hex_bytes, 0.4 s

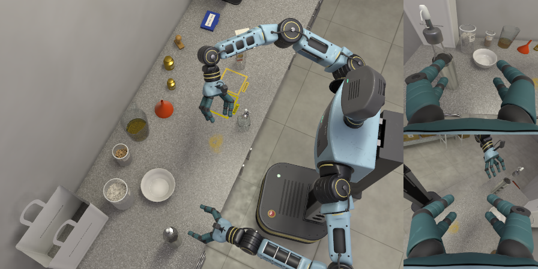R 38 1342 611, 16 66 -73, -88 -25 -41, 56, tips 19 -36 131, 19 36 131, -19 36 131, -19 -36 131. L -36 1521 255, -82 41 39, 41 -4 91, 89, tips 19 53 131, 19 -53 131, -19 -53 131, -19 53 131. Camera 2669, -2 93 37, 100 2 0

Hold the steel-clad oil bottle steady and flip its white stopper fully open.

9689A4A726239FEA5C7ED80080080080080080080080080080080080059E4BE9877BCB5786D334800800800800800800800800800800800800
